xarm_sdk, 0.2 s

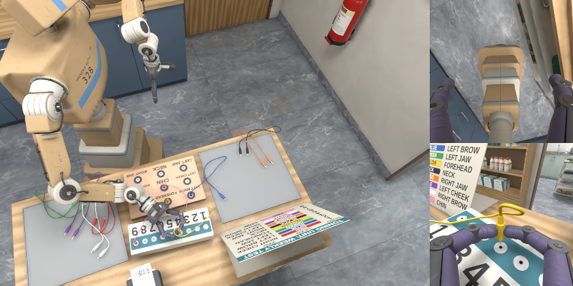R 469 -604 106, 78 -58 -21, -60 -80 -1, 6, tips 0 -12 130, 0 10 130. L 347 -18 266, 0 0 -100, 0 -100 0, 126, tips 0 75 146, 0 -74 147. Base. Camera 559 -864 1310, 3 48 -88, 100 0 3
right.set_servo_cartesian([468.9, -603.6, 105.5, -176.8, -77.6, -40.0])
right.set_gripper_position(38)
right.move_thumb(0.0, -12.2, 130.1)
right.move_index(0.0, 10.0, 130.5)
left.set_servo_cartesian([347.1, -18.3, 266.0, -180.0, 0.0, 0.0])
left.set_gripper_position(850)
left.move_thumb(0.0, 74.6, 146.0)
left.move_index(0.0, -74.0, 146.6)
base.move(0.0, 0.0, 0.0)

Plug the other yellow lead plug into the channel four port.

right.set_servo_cartesian([469.8, -603.5, 99.5, -176.1, -77.7, -40.7])
right.set_gripper_position(0)
right.move_thumb(0.0, -5.8, 126.7)
right.move_index(0.0, -0.9, 123.4)
left.set_servo_cartesian([347.0, -18.2, 266.1, -180.0, 0.0, 0.0])
base.move(-0.1, -0.1, 0.0)
